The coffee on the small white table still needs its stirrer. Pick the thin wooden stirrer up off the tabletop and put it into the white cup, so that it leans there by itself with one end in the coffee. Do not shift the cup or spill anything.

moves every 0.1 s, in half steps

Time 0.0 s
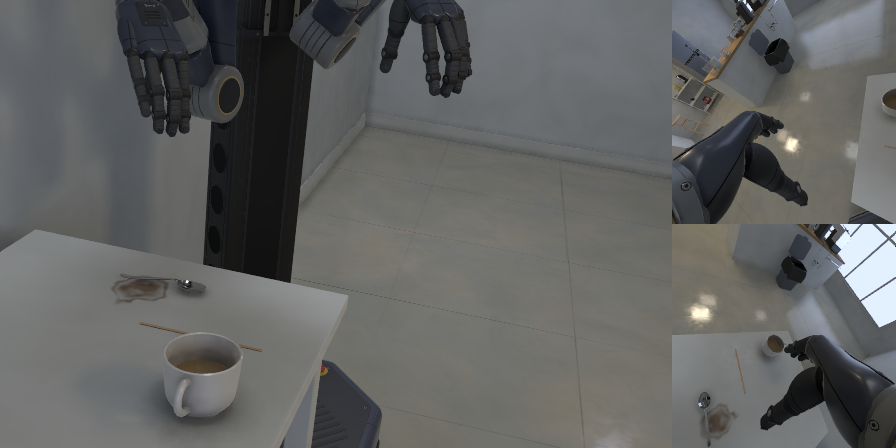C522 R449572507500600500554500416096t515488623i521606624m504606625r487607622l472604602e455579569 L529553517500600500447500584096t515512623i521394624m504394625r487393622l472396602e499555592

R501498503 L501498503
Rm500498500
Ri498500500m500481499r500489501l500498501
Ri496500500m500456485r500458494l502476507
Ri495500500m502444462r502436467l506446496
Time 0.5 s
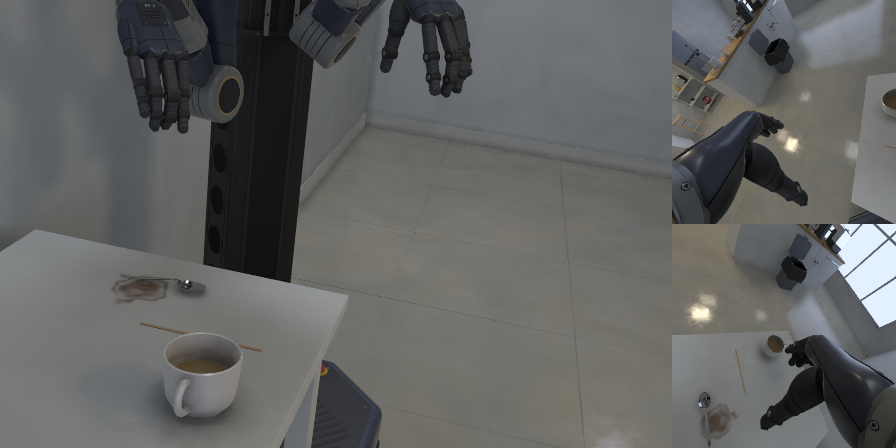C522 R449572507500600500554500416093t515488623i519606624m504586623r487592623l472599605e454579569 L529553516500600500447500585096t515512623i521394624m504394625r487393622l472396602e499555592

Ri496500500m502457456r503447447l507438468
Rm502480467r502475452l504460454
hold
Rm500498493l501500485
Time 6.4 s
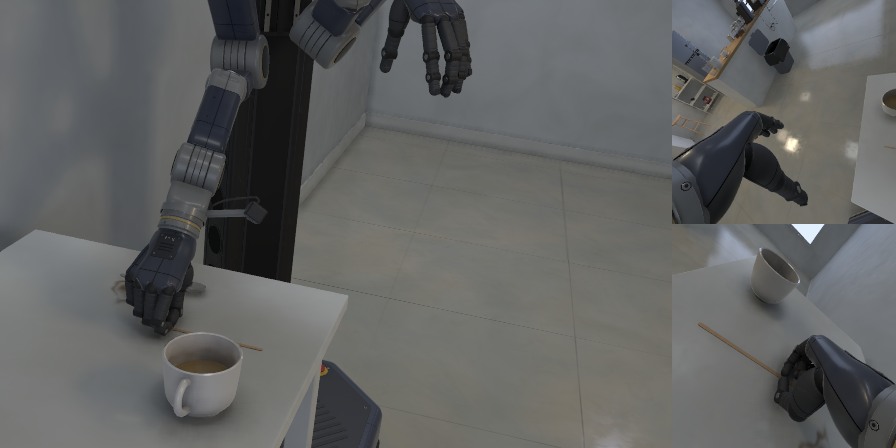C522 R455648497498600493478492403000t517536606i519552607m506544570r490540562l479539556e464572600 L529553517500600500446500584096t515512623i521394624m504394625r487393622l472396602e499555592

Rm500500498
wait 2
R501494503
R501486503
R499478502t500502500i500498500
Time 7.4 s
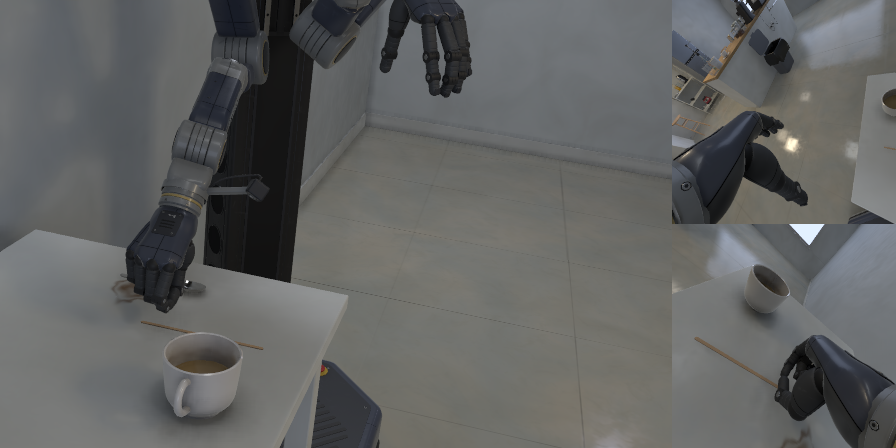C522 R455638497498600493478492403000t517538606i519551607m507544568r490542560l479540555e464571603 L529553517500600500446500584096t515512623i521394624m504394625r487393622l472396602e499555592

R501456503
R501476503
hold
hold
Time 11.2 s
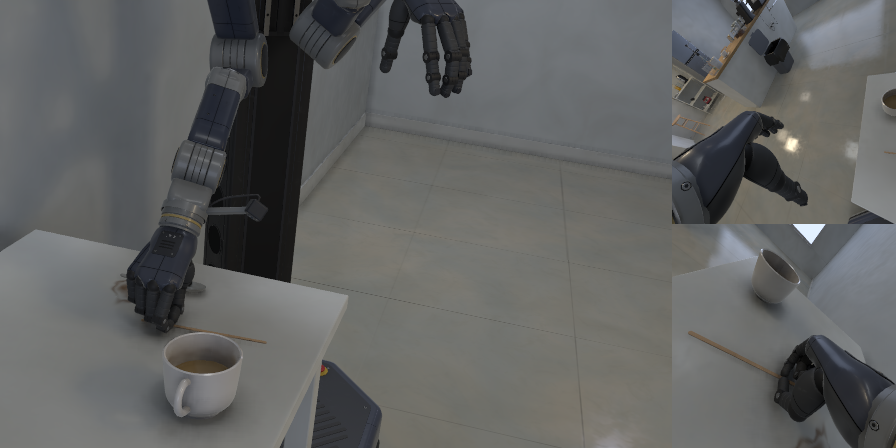C522 R455647498498600493479493403000t517536606i519552608m507543569r490541561l478540555e463572601 L529553517500600500446500584096t515512623i521394624m504394625r487393622l472396602e499555592

R500480500
R501474503
R501466503
R499456502
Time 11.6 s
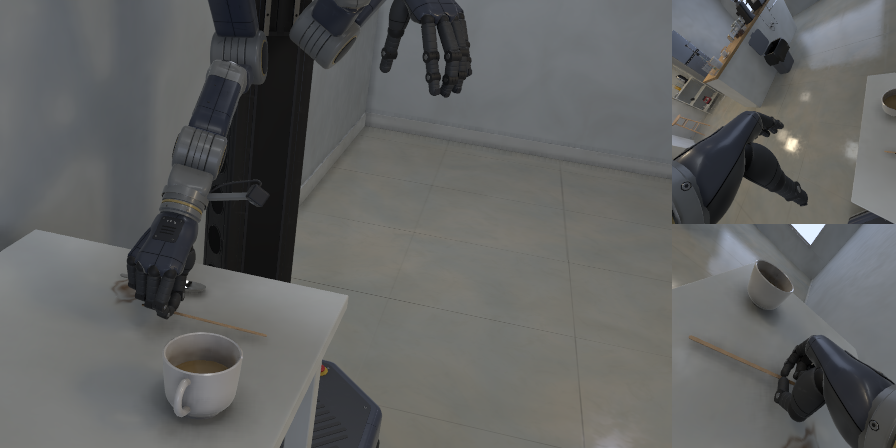C522 R455641498498600493479493403000t517536606i519552608m507543569r490541561l478540555e463571602 L529553517500600500446500584096t515512623i521394624m504394625r487393622l472396602e499555592

R500450500
R501456503
R501464503
R500476500
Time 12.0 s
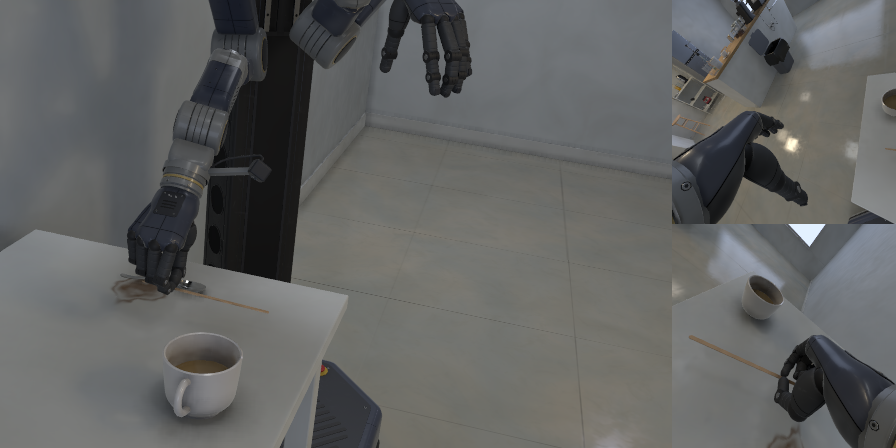C522 R455632498498600493479493403000t517536606i519552608m507543569r490541561l478540555e463570604 L529553517500600500446500584096t515512623i521394624m504394625r487393622l472396602e499555592

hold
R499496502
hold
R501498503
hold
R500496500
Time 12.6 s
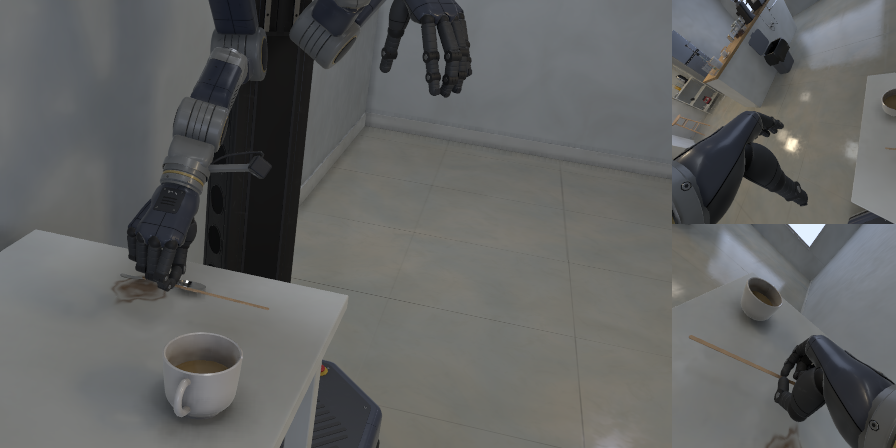C522 R455631498498600493479493403000t517537606i519552608m507543569r490541561l478540555e463570604 L529553517500600500446500584096t515512623i521394624m504394625r487393622l472396602e499555592

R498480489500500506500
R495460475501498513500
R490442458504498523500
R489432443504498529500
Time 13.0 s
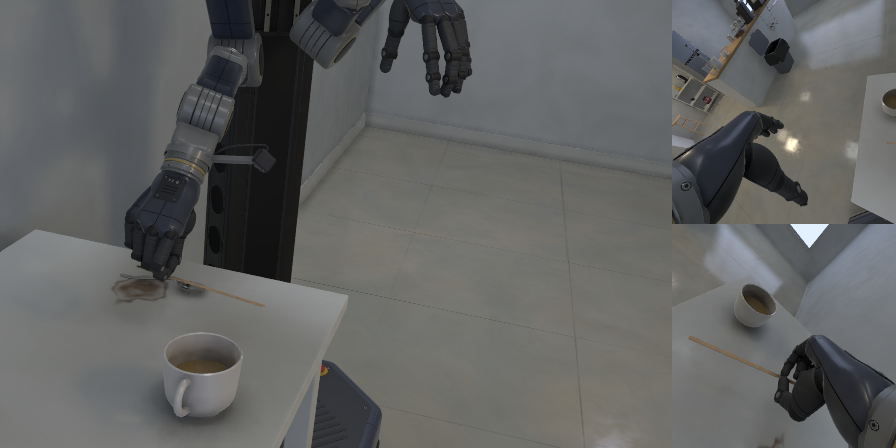C522 R454624492488599495480492402000t518538605i519551607m507543569r490541561l478540555e461573599 L529553517500600500446500584096t515512623i521394624m504394625r487393622l472396602e499555592

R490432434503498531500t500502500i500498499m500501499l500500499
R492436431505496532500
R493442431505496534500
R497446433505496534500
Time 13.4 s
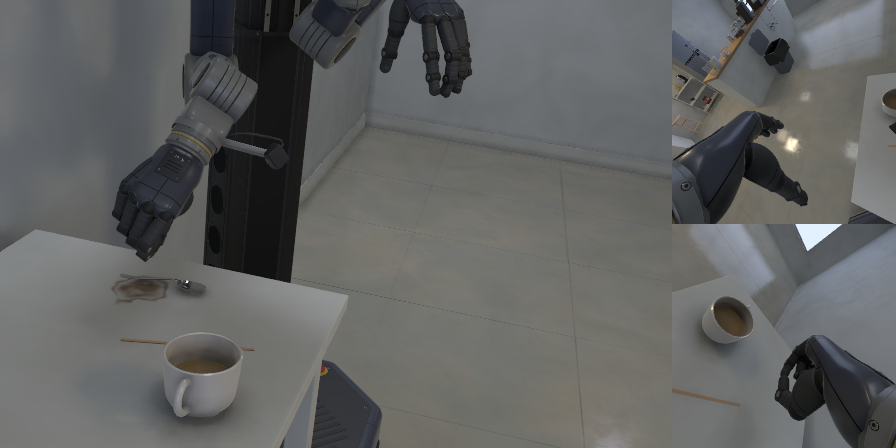C522 R450610477465593497485491402000t517538606i519551607m507544568r490541561l478540555e453579579 L529553516500600500446500584096t515512623i521394624m504394625r487393622l472396602e499555592

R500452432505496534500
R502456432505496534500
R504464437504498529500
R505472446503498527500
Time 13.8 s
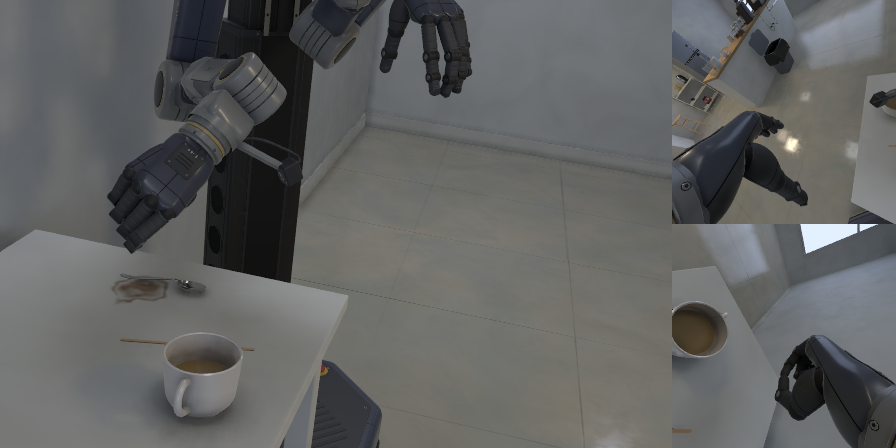C522 R450600462443582500489492401000t517538606i519551607m507544568r490541561l478540555e448578556 L529553517500600500446500584096t515512623i521394624m504394625r487393622l472396602e499555592

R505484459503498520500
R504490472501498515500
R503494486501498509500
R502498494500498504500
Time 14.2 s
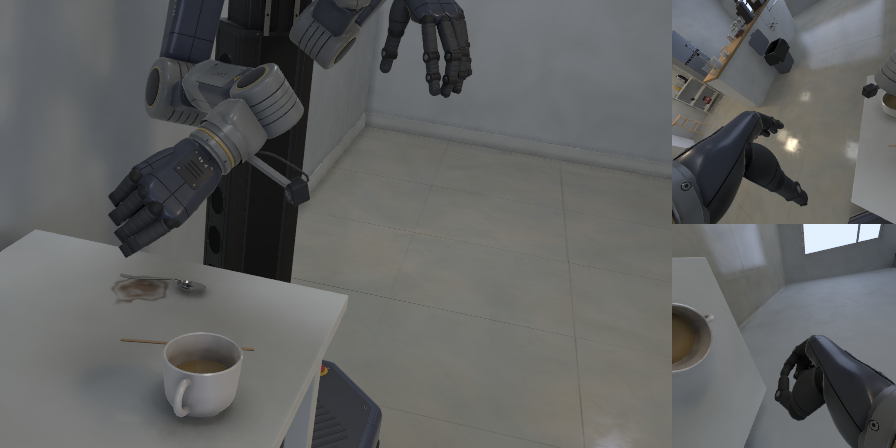C522 R450598454433574500491493401000t517538606i519551607m507544568r490541561l478540555e448575547 L529553517500600500446500584096t515512623i521394624m504394625r487393622l472396602e499555592

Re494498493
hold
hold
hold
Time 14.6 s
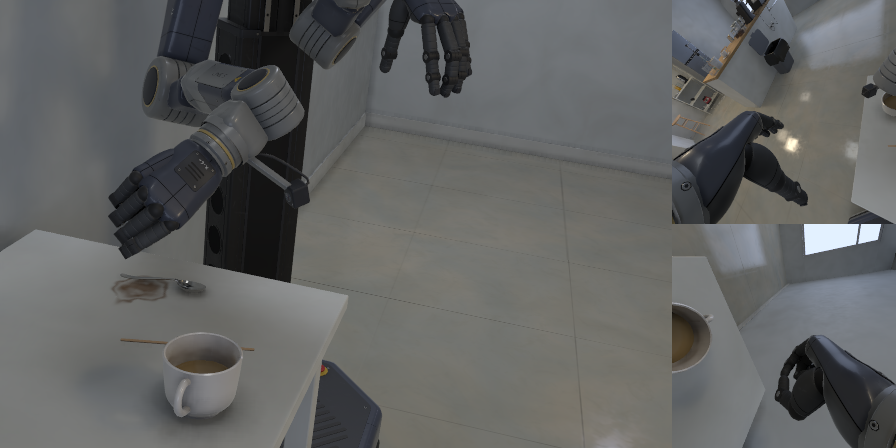C522 R450598454432574500492493401000t517538606i519551607m507544568r490541561l478540555e447575546 L529553517500600500446500584096t515512623i521394624m504394625r487393622l472396602e499555592

R498508523498498493500i500499499m499500501l501500501
R494520545499496485500t500498500i499504500m499500502r500500502l501500502
R490532562501494475500t500494500i499510500m499501503r500498503l500500503
R489540569499492468500t500493501i498511500m500501504r500498503
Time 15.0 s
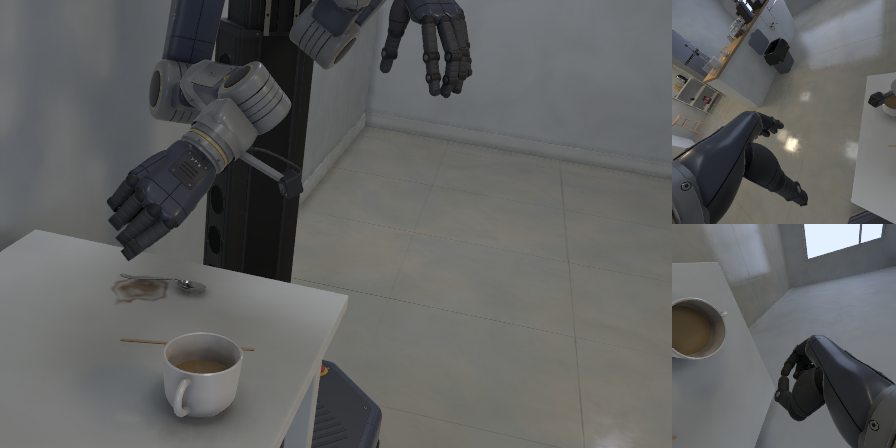C522 R449602462441581498494493400000t517537606i519554607m506544570r491541562l479540556e448578558 L529553517500600500446500584096t515512623i521394624m504394625r487393622l472396602e499555592

R488544566500492466500m500500502r500499503
R490544560501490464500m500500502l500500502
R491546554501490464500t500499500r499501502l501499502
R490548550500492466500m500500501
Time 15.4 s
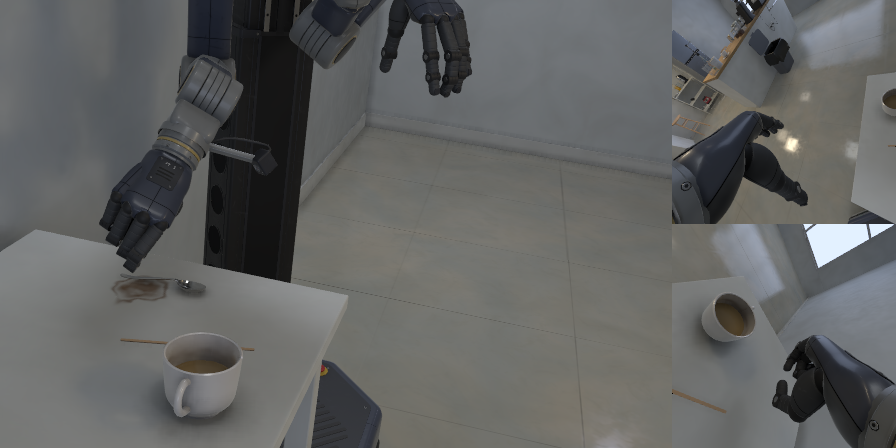C522 R448613475466594495499495400007t517531607i518562607m506545572r490540565l479540559e454579580 L529553517500600500446500584096t515512623i521394624m504394625r487393622l472396602e499555592

R491550546498492465500m500499501
R490550543498492465500
R491550537499492468500m500499501
R493550531500492472500
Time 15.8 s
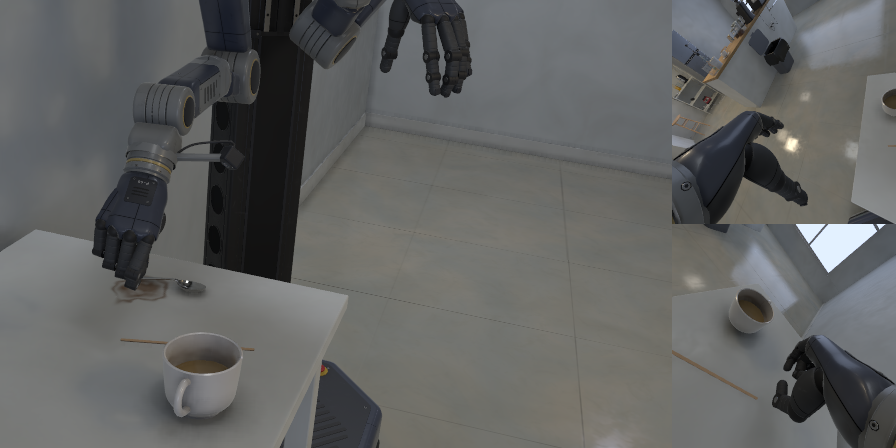C522 R447625484491599493504493400007t517531606i518562607m506544573r490540566l479539560e461576590 L529553517500600500446500584096t515512623i521394624m504394625r487393622l472396602e499555592

R496544522501496481500m500500501
R500534513500498489500
R502520507
R500510504
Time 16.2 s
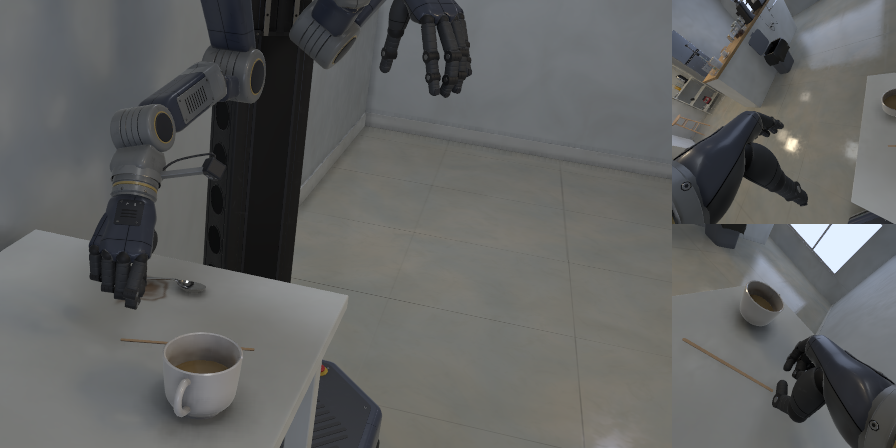C522 R446633487501600493505493400007t517531606i518562607m506544574r490540566l479539560e462576591 L528553517500600500447500584096t515512623i521394624m504394625r487393622l472396602e499555592

R501504503
hold
hold
hold
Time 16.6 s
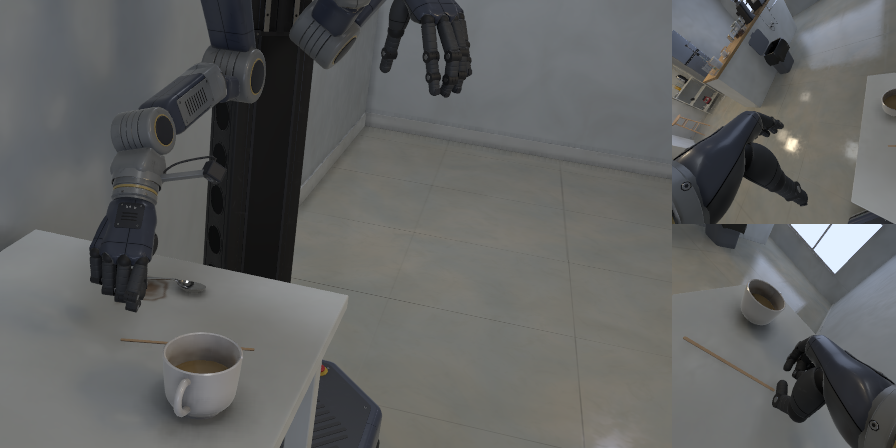C522 R446633487501600493505493400007t517531606i518562607m506544574r490540566l479539560e462576591 L529553517500600500446500584096t515512623i521394624m504394625r487393622l472396602e499555592

R516510502
R531524503
R534540506
R528550504
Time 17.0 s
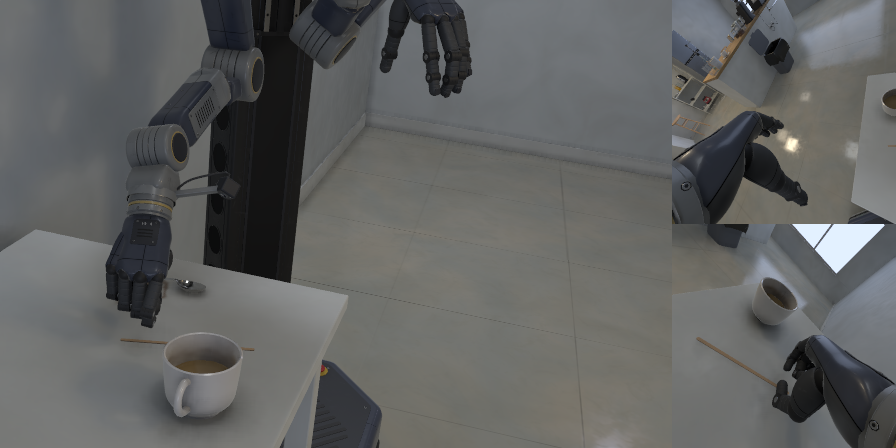C522 R452640487501600493506493400007t517531606i518563607m506544574r490540566l479539560e462576591 L529553517500600500446500584096t515512623i521394624m504394625r487393622l472396602e499555592

R518548503
R507538503
R501524503
R501514503
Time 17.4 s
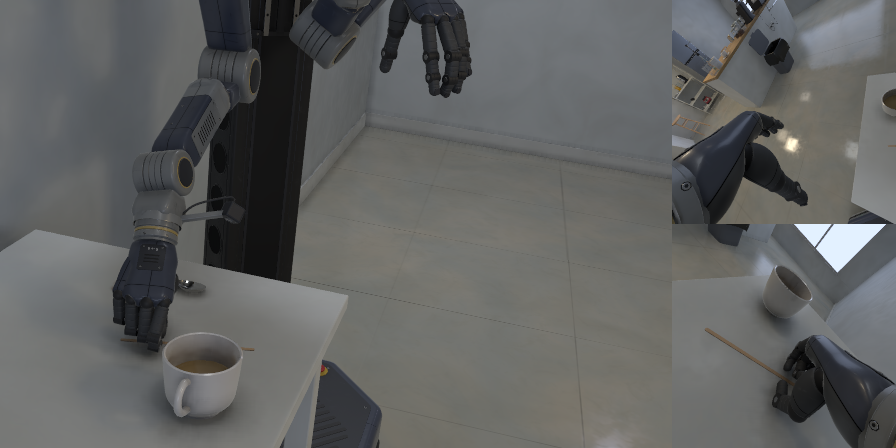C522 R454648487501600493505493400007t517531606i518563607m506544574r490540566l479539560e461576590 L528553517500600500446500584096t515512623i521394624m504394625r487393622l472396602e499555592

R501506503
hold
hold
hold
Rt500504501i500495500
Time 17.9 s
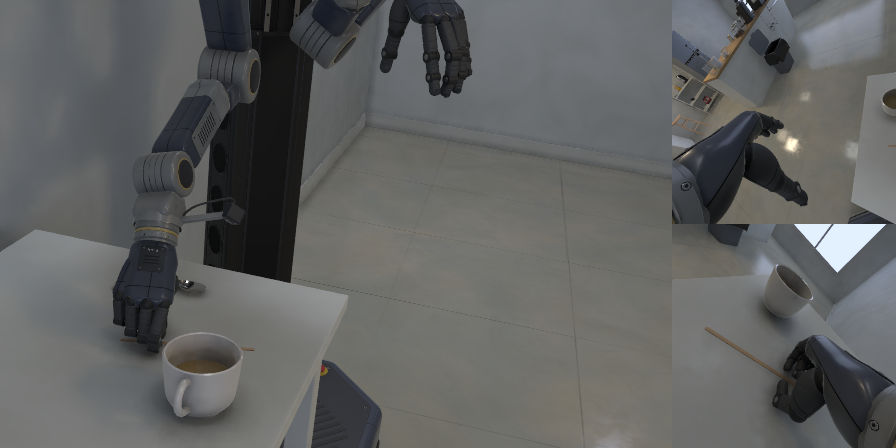C522 R454648487501600493505493400006t517532606i518562607m506544574r490540566l479539560e461576590 L529553517500600500446500584096t515512623i521394624m504394625r487393622l472396602e499555592

R501500503
hold
Ri501495500
Rt501501500i501495500
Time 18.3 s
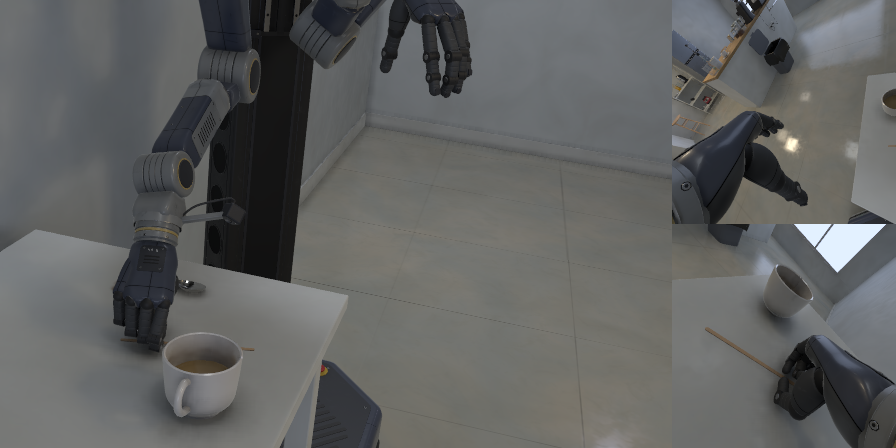C522 R454648487501600493505493400000t517536606i519557608m506544574r490540566l479539560e461576590 L529553517500600500446500584096t515512623i521394624m504394625r487393622l472396602e499555592

Rt501498500
Rt500496501i500495500
Rt500501500i500498499m500500499r500500499l500500499
Rm500500497r500500497l500500498
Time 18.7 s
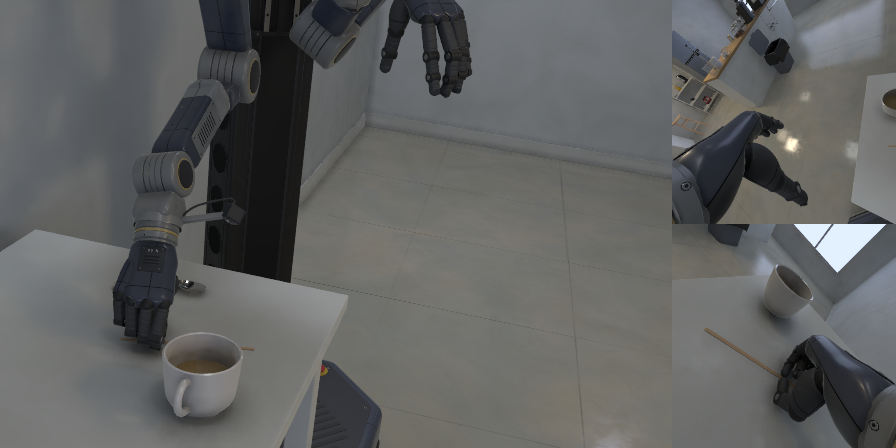C522 R454648487501600493505493400000t517535606i519552607m506544574r490540566l479539559e461576590 L529553517500600500446500584096t515512623i521394624m504394625r487393622l472396602e499555592

Rl500500497
Ri500499500m500500497r500500497
Rm500500497r500501498l500501498
Rm500500497r500501498l500501498
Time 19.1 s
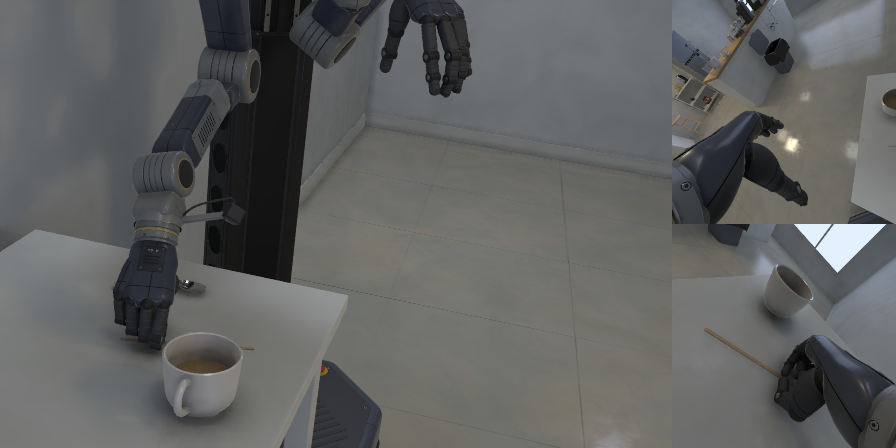C522 R454648487501600493505493400000t517536606i519552608m506544570r490540562l478540556e461576590 L529553517500600500446500584096t515512623i521394624m504394625r487393622l472396602e499555592

Rt500502500i500498499
Rr500501499
hold
Rt500503499
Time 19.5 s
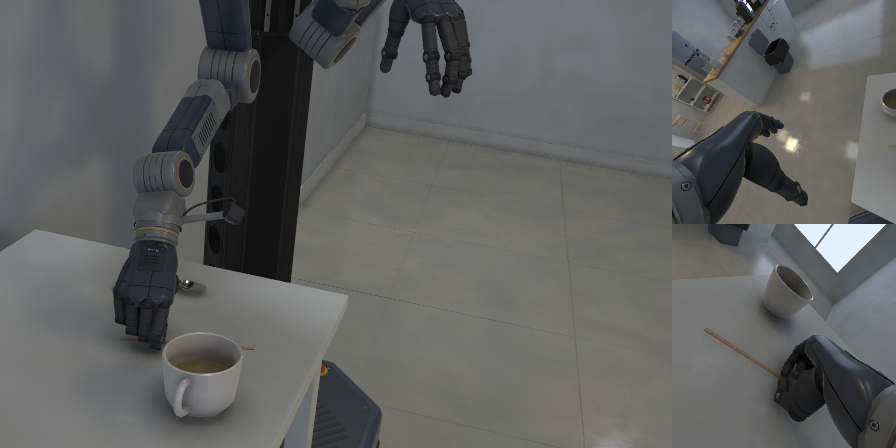C522 R454648487501600493505493400000t517536606i519552608m506544569r490541561l478540555e461576590 L529553517500600500446500584096t515512623i521394624m504394625r487393622l472396602e499555592

Ri500497499m500500499r500500499l501500499
hold
Rm500500498r500501498
hold
hold
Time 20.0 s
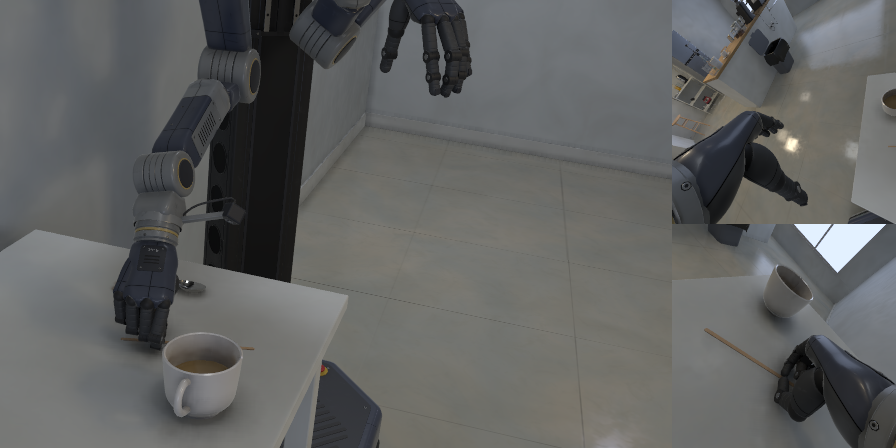C522 R454648487501600493505493400000t517536606i519552608m506544567r490542559l479540554e461576590 L529553517500600500446500584096t515512623i521394624m504394625r487393622l472396602e499555592

R501496503
R501492503i500498499
R499486502t501502499m500500501r500500501
R499480502i500499499m500500502l500500501
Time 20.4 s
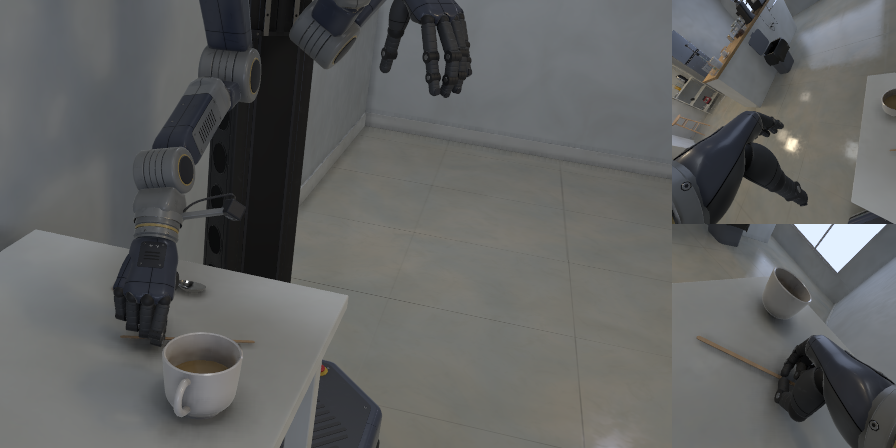C522 R454647487501600493506493400000t517536606i519552608m507544567r490542559l479540554e461576590 L529553516500600500446500584096t515512623i521394624m504394625r487393622l472396602e499555592

R499472502r500499502e510498502
R501464503m500500502
R500456500
R502452501
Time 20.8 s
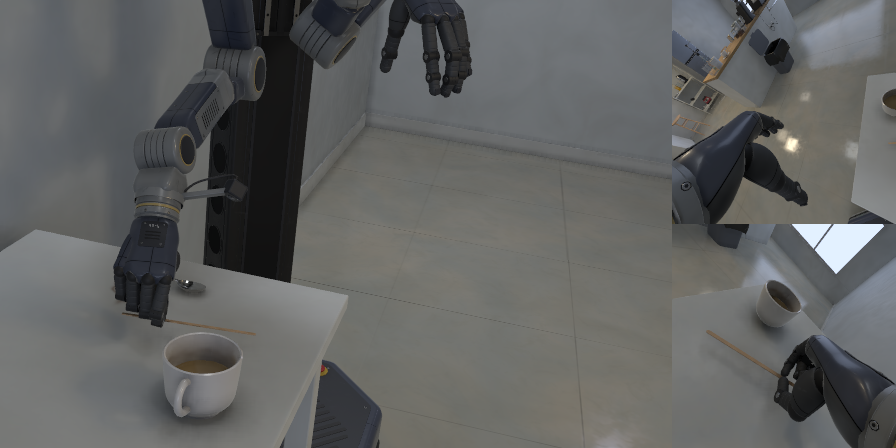C522 R454638487501600493505493400000t518536606i519552608m507544569r490541561l478540555e463575592 L529553517500600500446500584096t515512623i521394624m504394625r487393622l472396602e499555592

R499458502
R499468502
R499482502
hold
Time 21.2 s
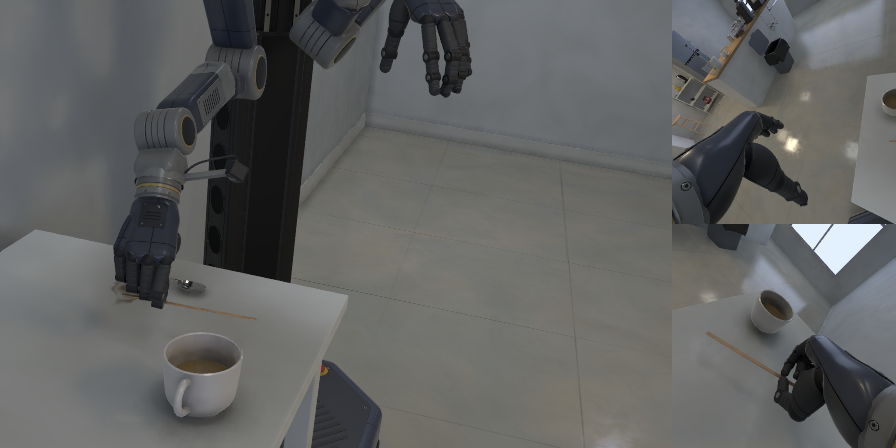C522 R454632487501600493505493400000t518536606i519552608m507544569r490541561l478540555e463575593 L529553517500600500446500584096t515512623i521394624m504394625r487393622l472396602e499555592

hold
R499478491502498507500
R497456480501500513500
R495440466501502522500i500498499m500500501r500500501l500500501
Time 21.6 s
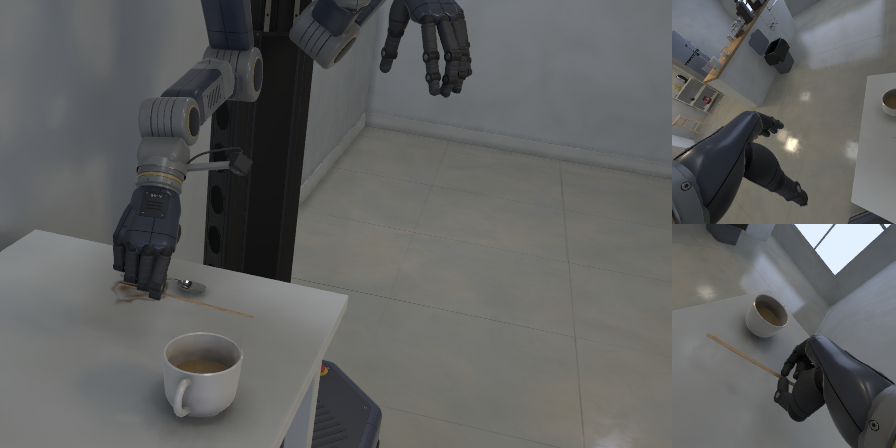C522 R453628485496600494506494400000t518536606i519552608m507544569r490541561l478540555e462576591 L529553517500600500446500584096t515512623i521394624m504394625r487393622l472396602e499555592

R495432456501502530500
R495434449503500533500
R496440447503500533500
R498444448503502533500
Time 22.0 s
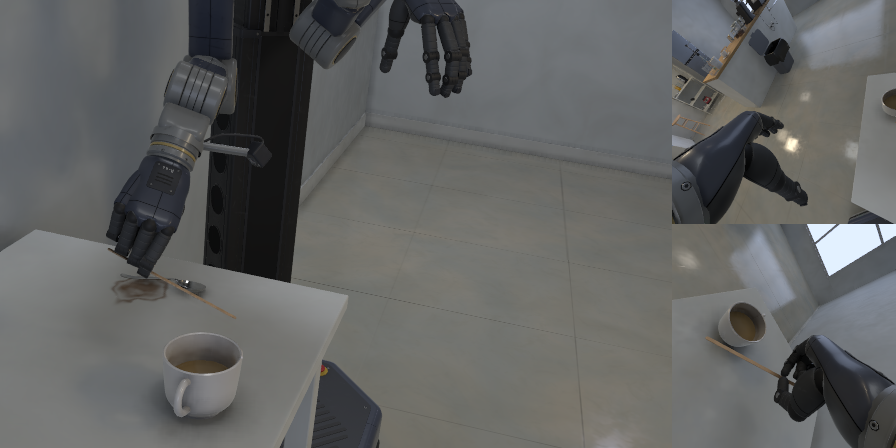C522 R451613472469595496506498400000t518536606i519552608m507543570r490541562l478540556e454579578 L529553517500600500446500584096t515512623i521394624m504394625r487393622l472396602e499555592

R501448447501502532500
R502454448501502532500
R506460449503502531500
R507468452502500529500
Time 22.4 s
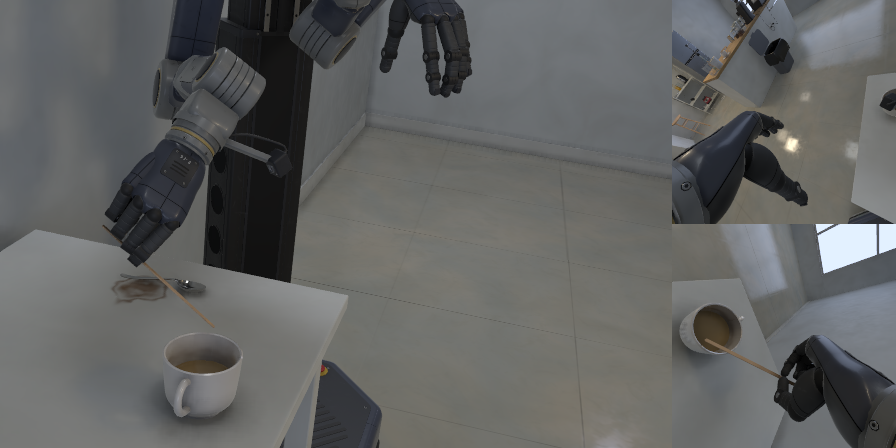C522 R451603460447585498505501400000t518536606i519552608m507543570r490541562l478540556e447578559 L529553517500600500446500584096t515512623i521394624m504394625r487393622l472396602e499555592

R507476458501500526500
R505484470501502522500
R506490479501500515500
R504496489499500508500e494492476
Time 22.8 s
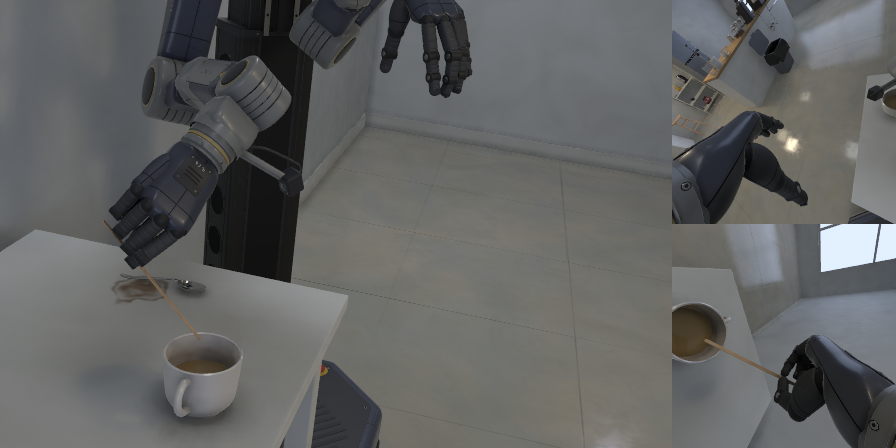C522 R452600453436577499504502400000t518536606i519552608m507543570r490541562l478540556e447575548 L529553517500600500446500584096t515512623i521394624m504394625r487393622l472396602e499555592

R501498496499500504500
hold
hold
hold
R506512500499498497500
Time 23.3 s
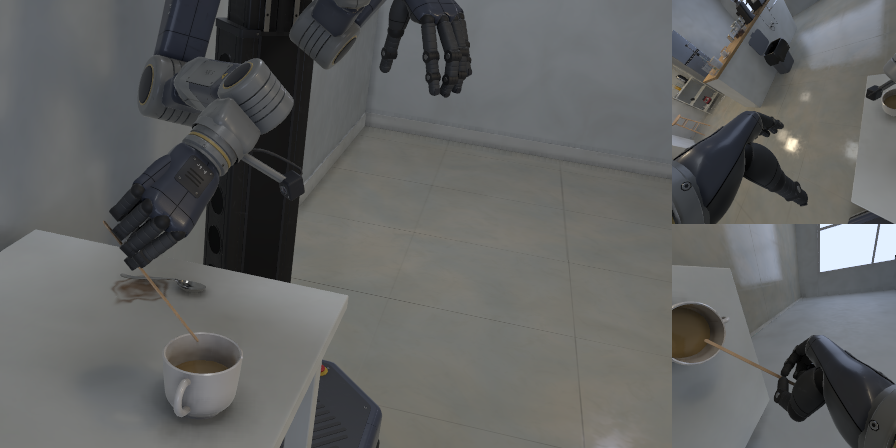C522 R451600453435576499504502400000t518536606i519552608m507543570r490541562l478540556e446575546 L529553517500600500446500584096t515512623i521394624m504394625r487393622l472396602e499555592

R510526497500498496500
R509538499498496493500
R509544499497496490500
R508548501497496490500
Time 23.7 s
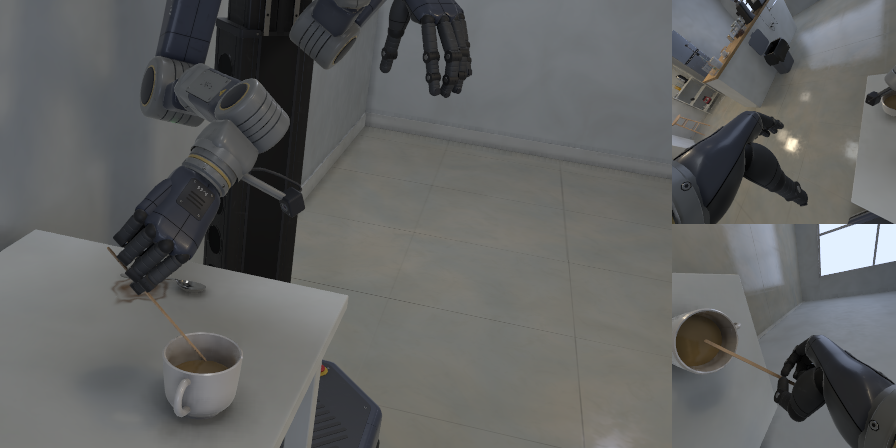C522 R454608452439579497507501400000t518536606i519552608m507543570r490541562l478540556e446576549 L529553517500600500446500584096t515512623i521394624m504394625r487393622l472396602e499555592

R506546500497496490500
R507542503
R509536503499498497500
R509526503498498499500
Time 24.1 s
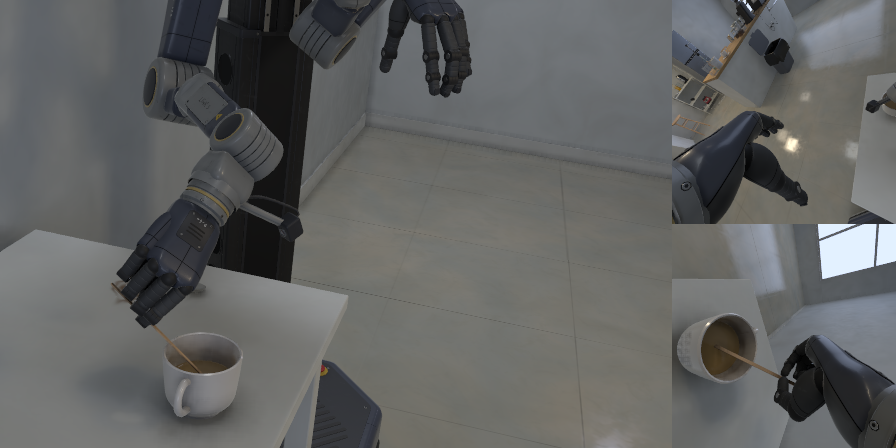C522 R455618452443582495509500400000t518536606i519552608m507543570r490541562l478540556e447576551 L529553517500600500446500584096t515512623i521394624m504394625r487393622l472396602e499555592

R507520503
R505514504
R504506501
R503502503
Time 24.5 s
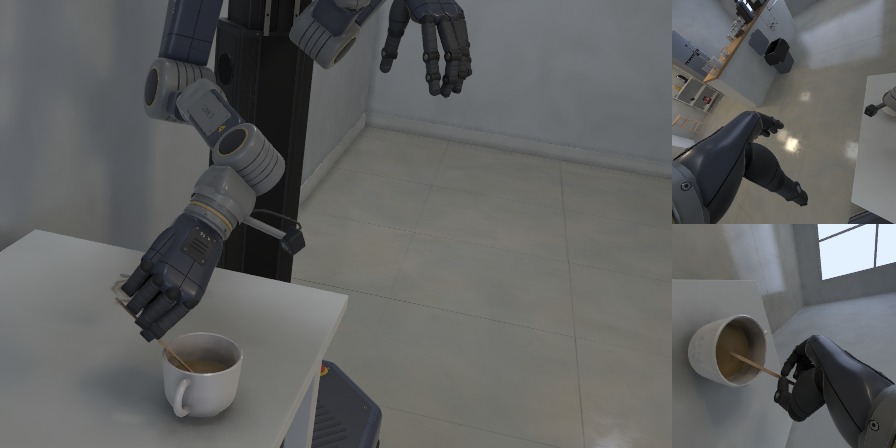C522 R456622452443582494509499400000t518536606i519552608m507543570r490541562l478540556e447576551 L529553517500600500446500584096t515512623i521394624m504394625r487393622l472396602e499555592

hold
R501498503
hold
Rt499501499
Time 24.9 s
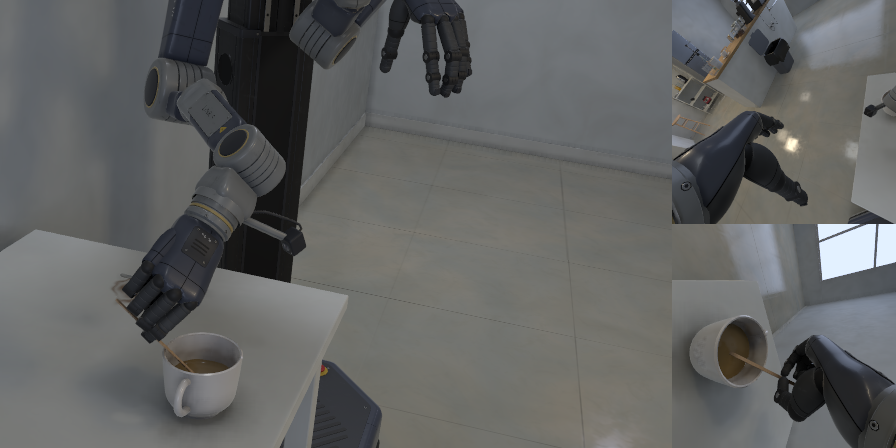C522 R457622452443582494509499400000t518536606i519552608m507543570r490541562l478540556e447576551 L529553517500600500446500584096t515512623i521394624m504394625r487393622l472396602e499555592

R499498502t500501500i500499500
R499500502t500499500i500501500
Rt501498500i500503500
R501498503t500496500i499504500
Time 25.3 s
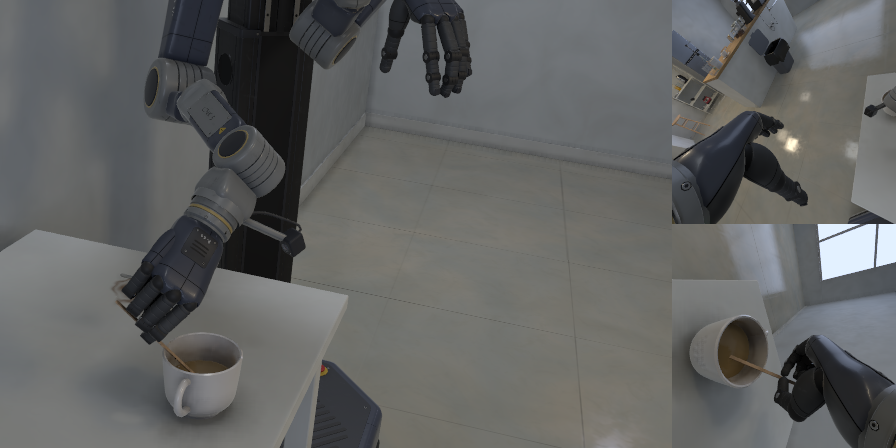C522 R456622452443582494509499400000t518536606i519553608m507544570r490541562l478540556e447576551 L529553517500600500446500584096t515512623i521394624m504394625r487393622l472396602e499555592

R506492502t500491501i499512500m500500502r500500502l500500501
R509484503t499484501i498518500l500499502
R513470505t498486501m500500502r500500502l501499503
R516456504i498513500m500500503r500500502
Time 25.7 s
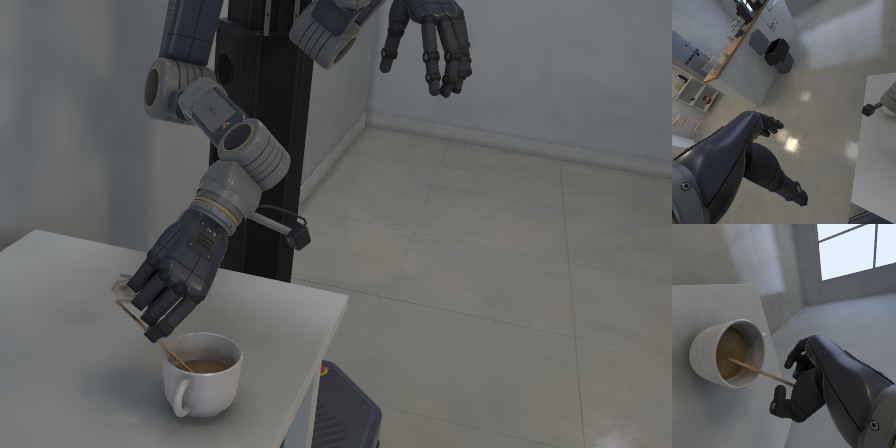C522 R458619452443582494509499400020t517521607i517570608m507543572r490541564l478539558e447576550 L529553517500600500446500584096t515512623i521394624m504394625r487393622l472396602e499555592

R516436504501500492500t499496500
R514420503502500484500t499498499
R509414503502500477500r500499501
R505416504503500475500t500499500
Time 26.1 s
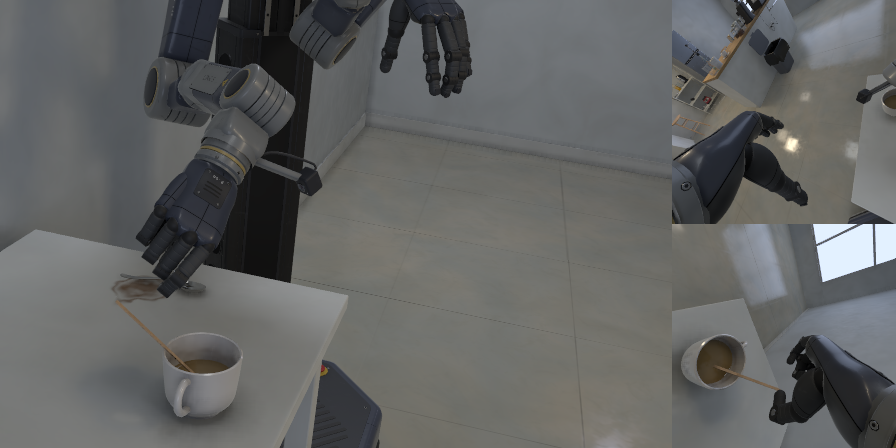C522 R462603452452588494509499400027t515518607i516576608m507543574r490541565l479539559e447576548 L529553517500600500446500584096t515512623i521394624m504394625r487393622l472396602e499555592

R501426503503502482500t501500500e489490472
R501444503502502488500
R501468503503500493500
hold
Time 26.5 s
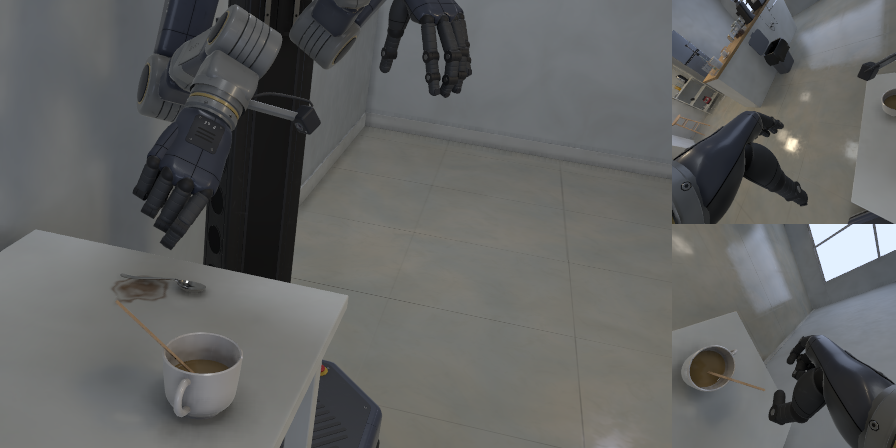C522 R462591453462592496509500400028t516517607i516577608m507543574r490540566l479539559e446574544 L528553517500600500446500584096t515512623i521394624m504394625r487393622l472396602e499555592

hold
hold
hold
hold
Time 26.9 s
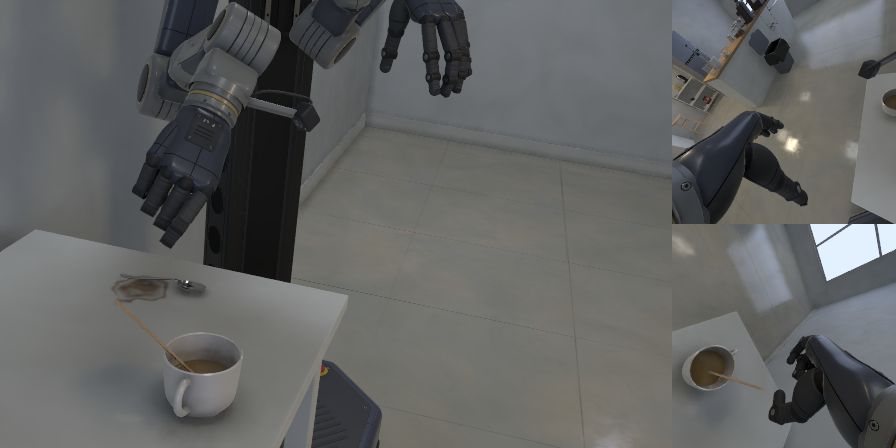C522 R462591453462592497508500400028t516517607i516577608m507543574r490540566l479539559e446574544 L529553517500600500446500584096t515512623i521394624m504394625r487393622l472396602e499555592

hold
hold
hold
hold
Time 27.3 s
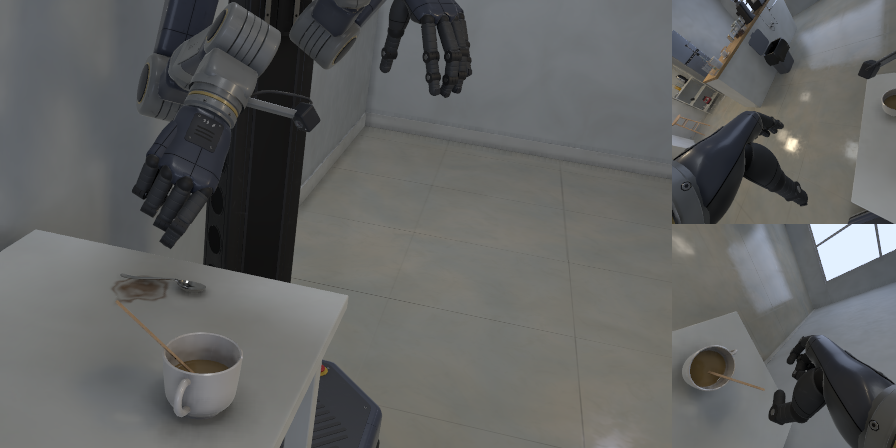C522 R462591453462592497508500400028t516517607i516577608m507543574r490540566l479539559e446574544 L529553517500600500446500584096t515512623i521394624m504394625r487393622l472396602e499555592

hold
hold
hold
hold
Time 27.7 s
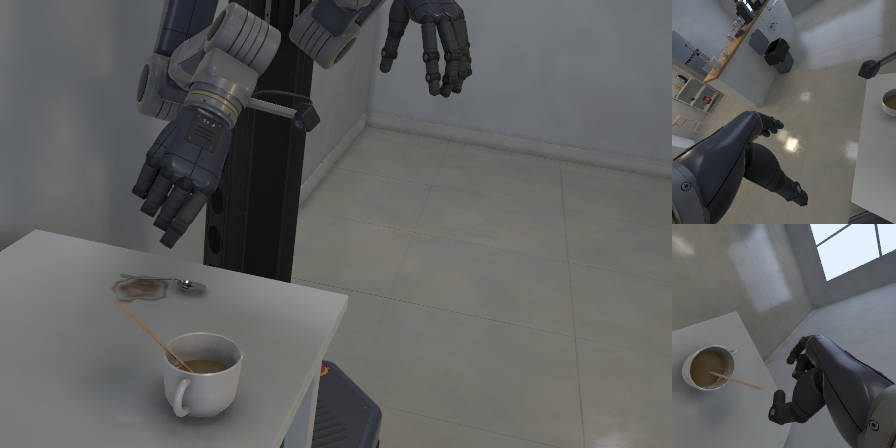C522 R462591453462592497508500400028t516517607i516577608m507543574r490540566l479539559e446574544 L529553517500600500446500584096t515512623i521394624m504394625r487393622l472396602e499555592

hold
hold
hold
hold
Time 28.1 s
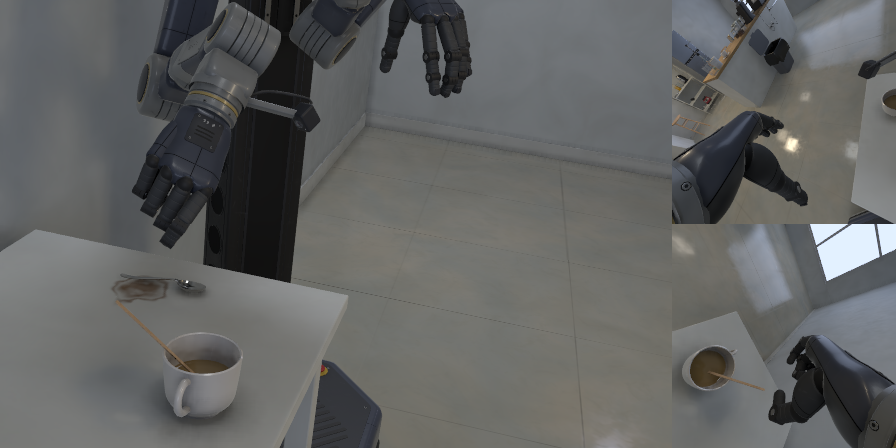C522 R462591453462592497508500400028t516517607i516577608m507543574r490540566l479539559e446574544 L529553517500600500446500584096t515512623i521394624m504394625r487393622l472396602e499555592

done
